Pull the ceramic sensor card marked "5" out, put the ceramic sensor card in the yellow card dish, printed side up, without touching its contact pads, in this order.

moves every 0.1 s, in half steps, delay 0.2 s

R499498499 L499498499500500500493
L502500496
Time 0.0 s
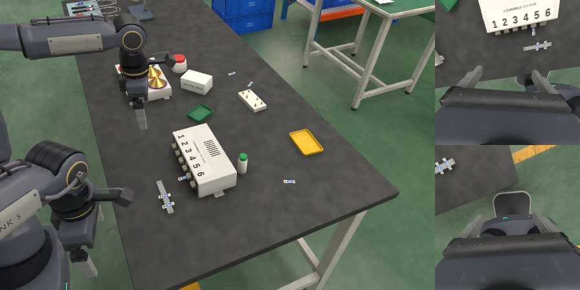C544 R437649332500600500514500401110e406573262 L447641426500600500514500401110e375576396

L505502493500498500479
R497500497 L514506485500494500500
L522512477500492500464
L533522468500490500500
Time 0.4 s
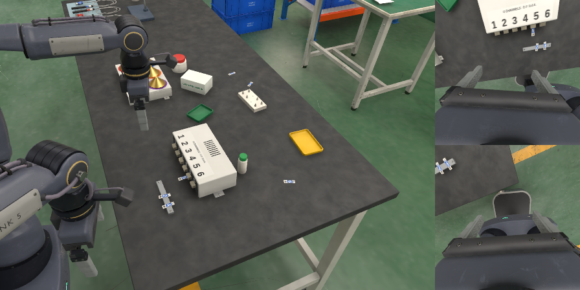C544 R437649332500600500514500401110e406573262 L449642424500600500516500401097e377576396

L543530458500488500477
L551538452501486499500
L554546449501486499492
L551552452500486500500
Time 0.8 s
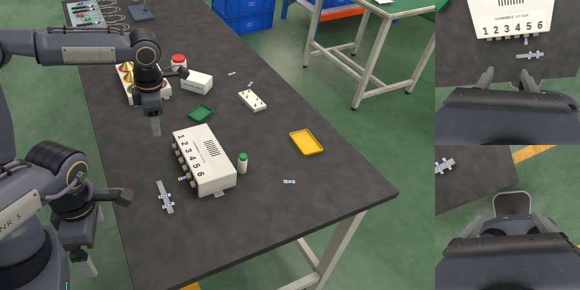C544 R437649332500600500514500401110e406573262 L459649416500600500525500403060e384578397

L548554457500486500500
L539552465500488497500
L524546476500488497500
L512534484499490499500
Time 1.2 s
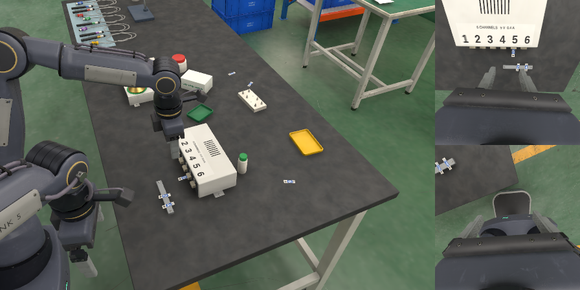C544 R437649332500600500514500401110e406573262 L470661407500600500535500406052e395581398

L508524491500494500497
L502512496500496500500
L500506497
L499502499
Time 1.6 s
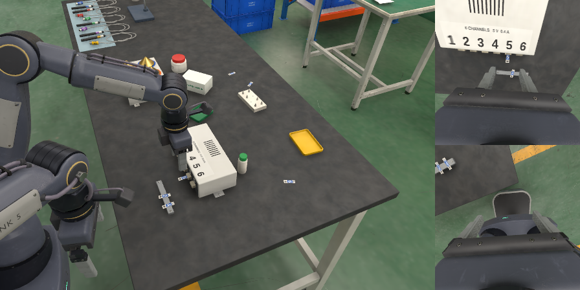C544 R437649332500600500514500401110e406573262 L472667405500600500540500408050e398582398

hold
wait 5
L497496497
hold
hold
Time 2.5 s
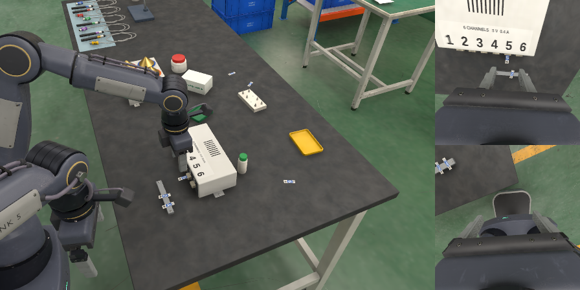C544 R437649332500600500514500401110e406573262 L472668405500600500540500408049e398582398

L499500499500500500496
L499504499
L499510499500500500487
L497520500
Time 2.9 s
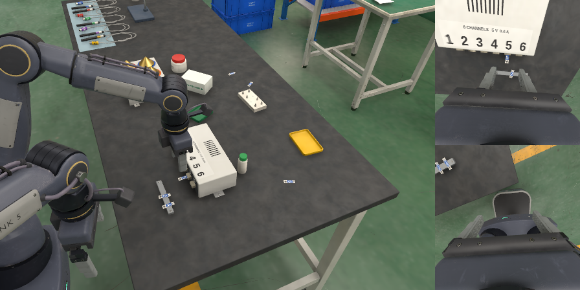C544 R437649332500600500514500401110e406573262 L472668405500600500540500408049e399582398

L497530500501500499477
L500538500
L500542500500500500495
L499540499
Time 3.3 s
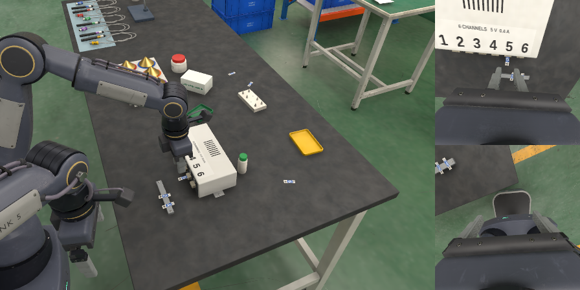C544 R437649332500600500514500401110e406573262 L472674405500600500540500408026e401583398

L499536499
L499528499
L499520499501502499500
L499514499
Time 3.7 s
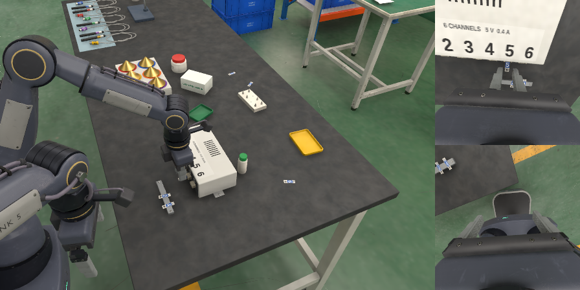C544 R437649332500600500514500401110e406573262 L472683405500600500540500408022e404585399

L499508499
L499504499
L499502499
hold
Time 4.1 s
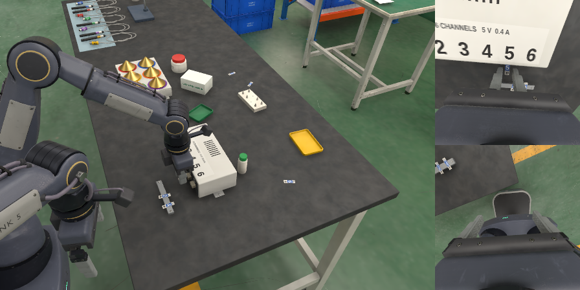C544 R437649332500600500514500401110e406573262 L472685405500600500539500408022e405586399

hold
hold
L499498499500500500496
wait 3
L497498497500500500496
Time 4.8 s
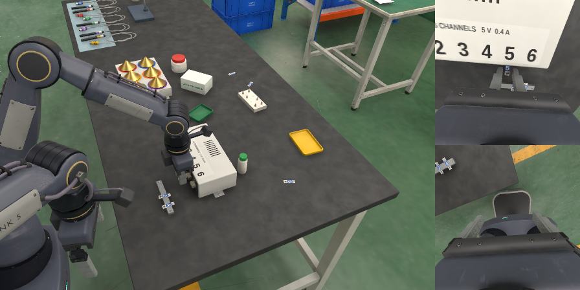C544 R437649332500600500514500401110e406573262 L472686405500600500539500408018e405586399

hold
L499498499500500500496
hold
L500498497500500500497
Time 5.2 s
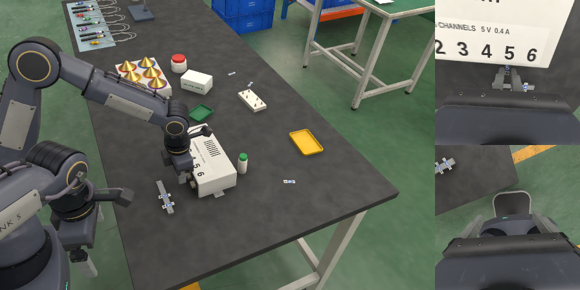C544 R437649332500600500514500401110e406573262 L472686405500600500539500408010e405586399

hold
L497498497
L496498496
L492498494
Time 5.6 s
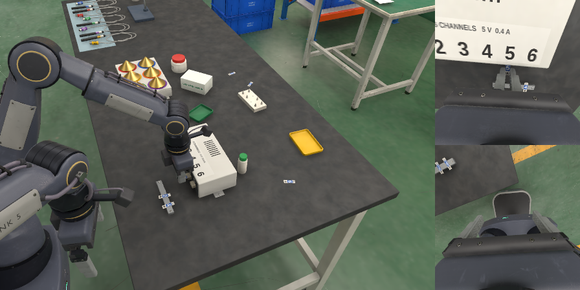C544 R437649332500600500514500401110e406573262 L472686405500600500540500408009e405586399

L488498492
L484498491
L481498490
L483498493
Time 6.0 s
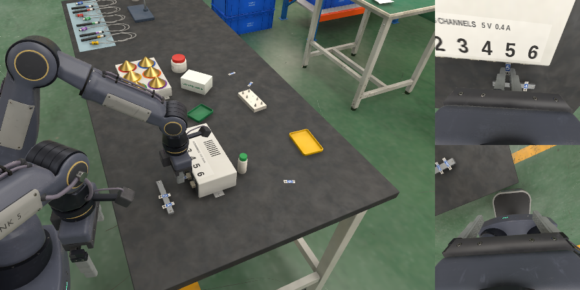C544 R437649332500600500514500401110e406573262 L470686404500600500539500408009e404585399

L486496494
L486494494
L489492494
L492492497
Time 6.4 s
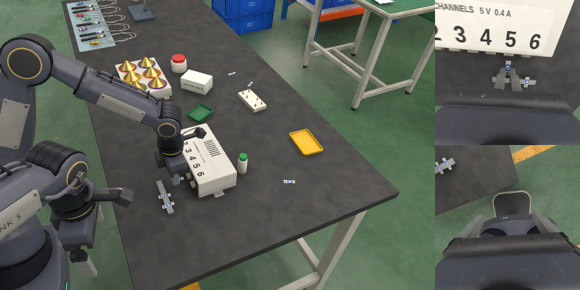C544 R437649332500600500514500401110e406573262 L467685403500600500539500408009e401584399

L496494498
hold
hold
hold
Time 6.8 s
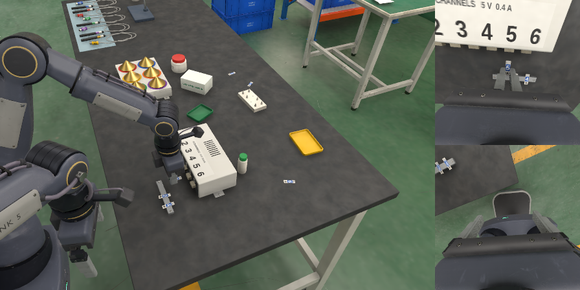C544 R437649332500600500514500401110e406573262 L466684403500600500539500408009e400583399

R499496499 L499496499
R499488499e500488500 L499488499e500490503
R499474499e500474500 L499474499e500476503
R499462499e500462500 L499462499e501464501
R497456497e500460500 L499454499e499460499
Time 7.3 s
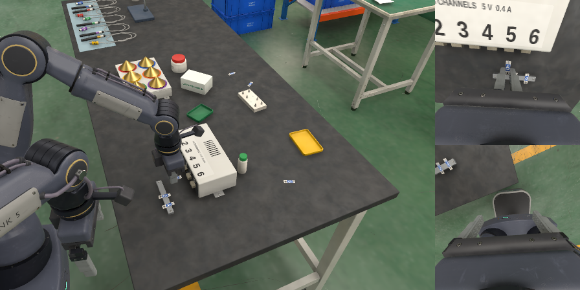C544 R437646332500600500514500401110e406570262 L466681403500600500539500408009e400581399

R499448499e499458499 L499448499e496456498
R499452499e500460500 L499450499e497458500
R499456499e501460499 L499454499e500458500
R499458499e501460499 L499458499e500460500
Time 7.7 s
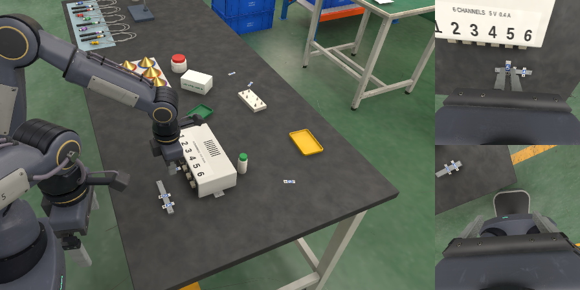C544 R437634332500600500514500401110e405561262 L466670403500600500539500408009e399571399

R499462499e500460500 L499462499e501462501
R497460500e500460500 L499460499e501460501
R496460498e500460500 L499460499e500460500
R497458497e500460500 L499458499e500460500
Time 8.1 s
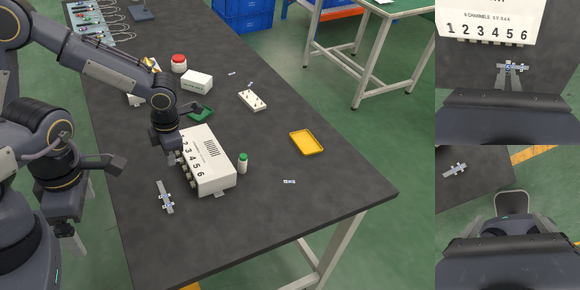C544 R437627332500600500514500401110e405552262 L466662403500600500539500408009e399563399

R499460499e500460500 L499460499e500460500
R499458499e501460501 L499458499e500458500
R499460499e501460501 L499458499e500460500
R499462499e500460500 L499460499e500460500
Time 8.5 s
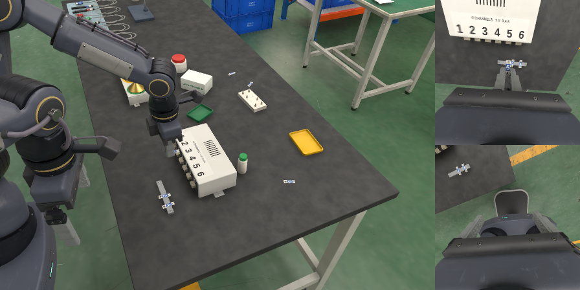C544 R437618332500600500514500401110e405543262 L466653403500600500539500408009e399553399

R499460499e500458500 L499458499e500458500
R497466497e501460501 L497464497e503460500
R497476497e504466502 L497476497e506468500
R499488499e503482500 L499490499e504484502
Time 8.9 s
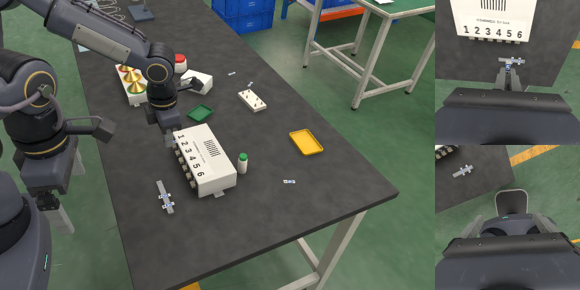C544 R437610332500600500514500401110e405534262 L466645402500600500539500408009e400545399

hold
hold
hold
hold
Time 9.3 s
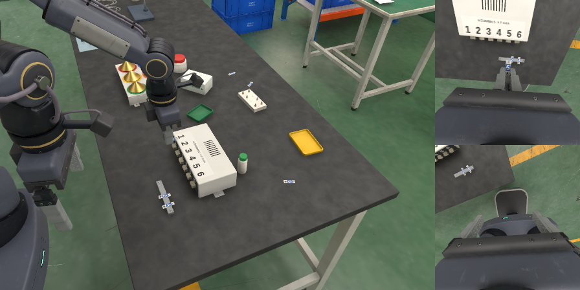C544 R437608332500600500514500401110e406532262 L466644403500600500539500408009e400543399

hold
B501504495
B502513485
L499498501 B503524473
B505534462
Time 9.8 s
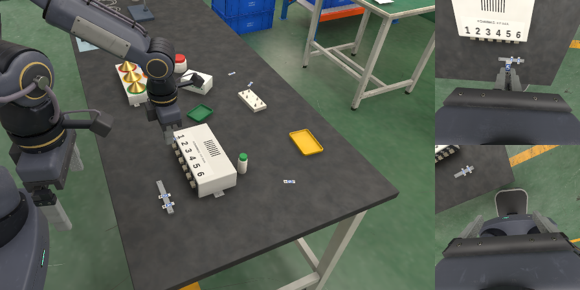C544 R437608332500600500512500401110e405532264 L468643402500600501537501407009e402543401

B508544451
B509550443
B511556435
B512562430
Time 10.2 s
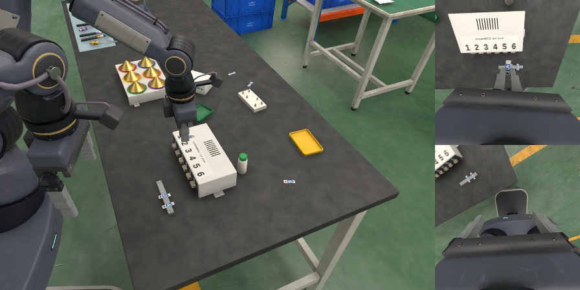C544 R441608341500600500495500400110e399532277 L483643405500600500521500402009e415543412

B513564428
B513563427
B513563427
B511560432
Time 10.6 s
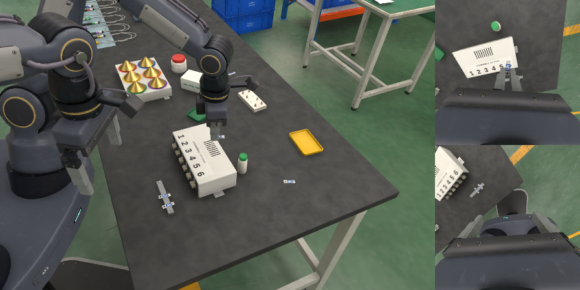C544 R448608351500600500476500403110e393532298 L501644405500600500502500400009e439543426

B510556437
B509549444
B507540454
B505531464
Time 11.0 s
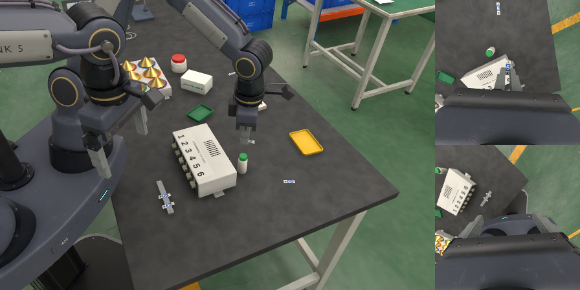C544 R457608359500600500456500410110e392532317 L521644401500600500481500402009e462543434

B503521476
B502510488
hold
hold
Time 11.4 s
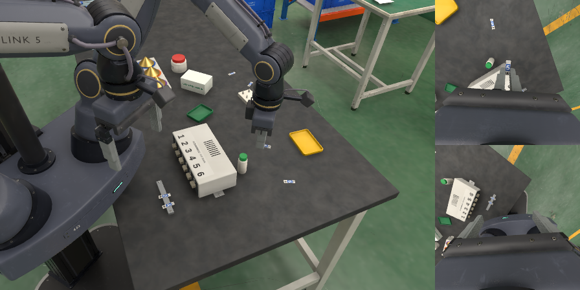C544 R460608361500600500450500413110e392532324 L526644398500600500475500403009e471543436

hold
hold
hold
hold
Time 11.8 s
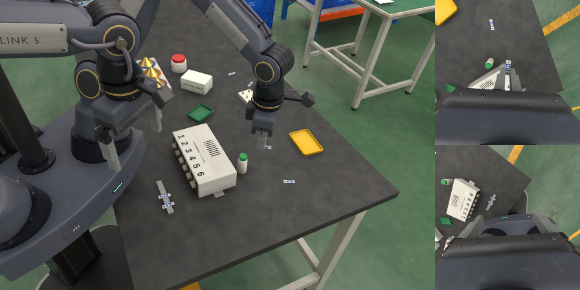C544 R459608360500600500450500413110e392532324 L526644398500600500475500403009e471543436

hold
L501500504
L508502512
L517506522
L527508533
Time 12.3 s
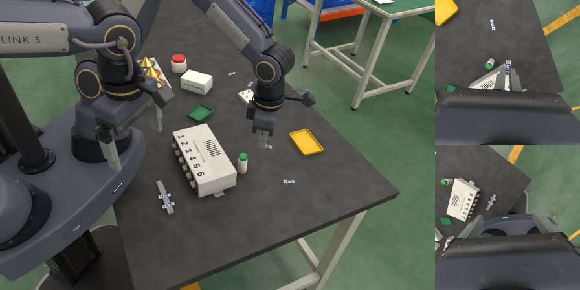C544 R459608360500600500450500413110e392532324 L527644400500600500475500403009e472543436

L540512547
L548516556
L556518565
L561520571
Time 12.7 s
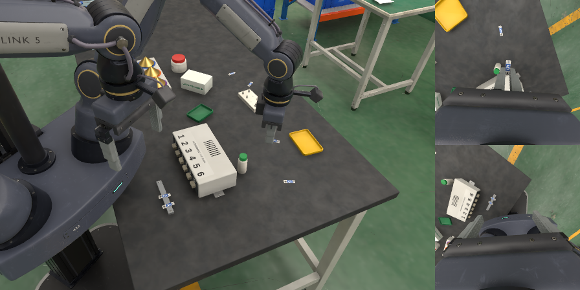C544 R459608360500600500450500413110e392532324 L537648411500600500475500403009e476546438

L563522573
L564522574
L562524576
L561526571
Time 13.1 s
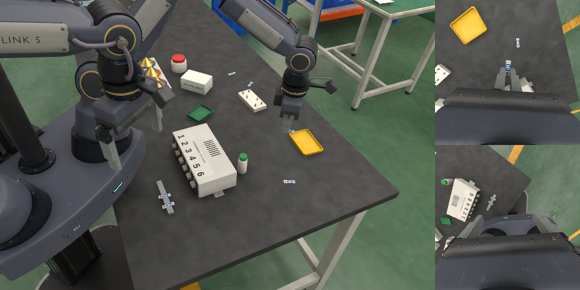C544 R459608360500600500450500413110e392532324 L550652426499600500475500403009e484554441

L561534571
L556542565
L551554559
L545564553
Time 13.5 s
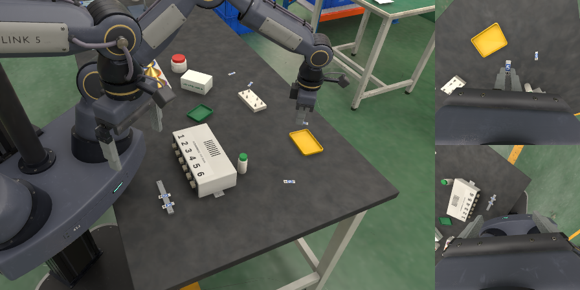C544 R460608360500600500450500413110e392532324 L565662443499600500475500403009e493566445

L536572543
L524572530
L516566518
L509554510
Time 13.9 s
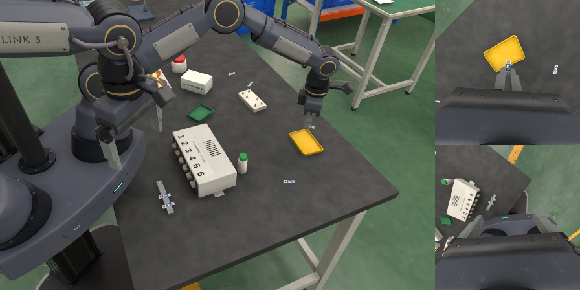C544 R460608360500600500450500413110e392532324 L572676451499600500475500403009e502582448

L503538506
L500522503
L500510500
hold
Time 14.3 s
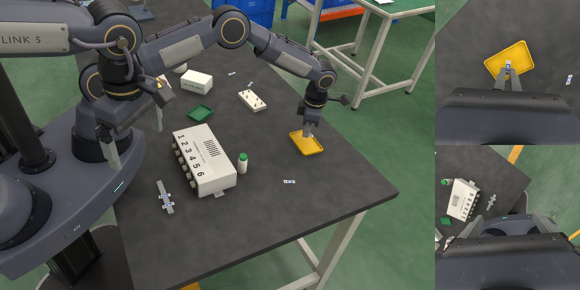C544 R459608360500600500450500413110e392532324 L573685453500600500475500403009e504589448

L497500500
hold
hold
hold
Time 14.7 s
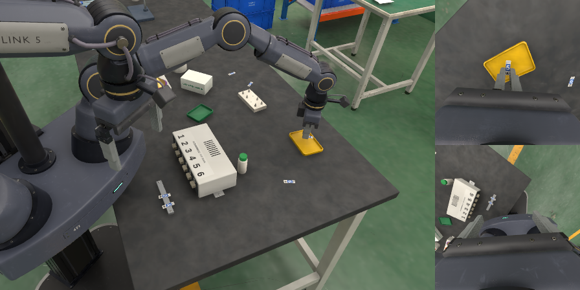C544 R459608360500600500450500413110e392532324 L573686453500600500475500403009e504590448

L499506499
L499514499
L497518500
L497518500
L497514500
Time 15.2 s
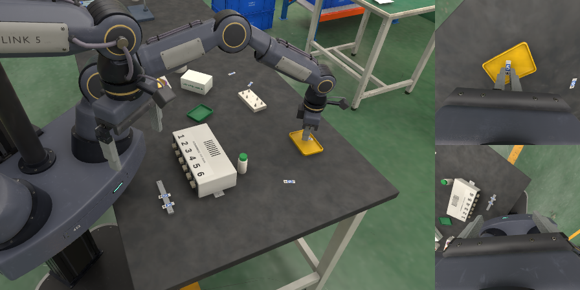C544 R460608360500600500450500413110e392532324 L573689453500600500475500403009e505592448

L497510500
hold
hold
hold
